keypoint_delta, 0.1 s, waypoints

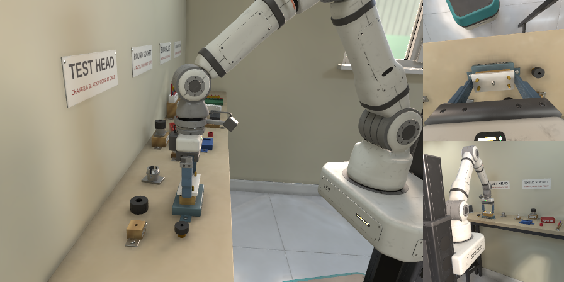R -34 318 588, 1 100 0, -4 0 -100, 94. Base. Camera 378, 2 35 94, 100 -5 0

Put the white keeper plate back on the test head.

R500500499500500510500501494 B500500500
